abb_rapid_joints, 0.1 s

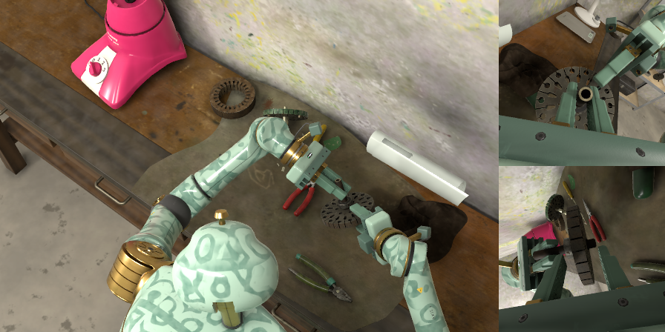R joints 51 20 -44 108 -142 71 -121, 531 41 933, 33 80 -50, -20 -46 -87, 44. L joints 51 31 -26 90 -105 90 -64, 558 105 954, 7 -93 -37, -93 -19 31, 15. Torso joints 253. Camera -216 -469 2485, 38 42 -82, 64 -77 -10
T_ROB_R: MoveAbsJ [51.2,20.2,-43.7,108.3,-141.7,70.9,-120.7], vmax, fine, tool0;
T_ROB_R: g_MoveTo 43.7;
T_ROB_L: MoveAbsJ [50.9,30.6,-25.5,89.9,-105.4,90.1,-63.7], vmax, fine, tool0;
T_ROB_L: g_MoveTo 14.7;
Set_torso [252.8];

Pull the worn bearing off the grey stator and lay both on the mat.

T_ROB_R: MoveAbsJ [50.9,18.4,-44.9,106.4,-142.9,69.5,-120.6], vmax, fine, tool0;
T_ROB_L: MoveAbsJ [50.7,30.6,-25.1,90.0,-104.9,90.1,-63.7], vmax, fine, tool0;
T_ROB_L: g_MoveTo 0.0;
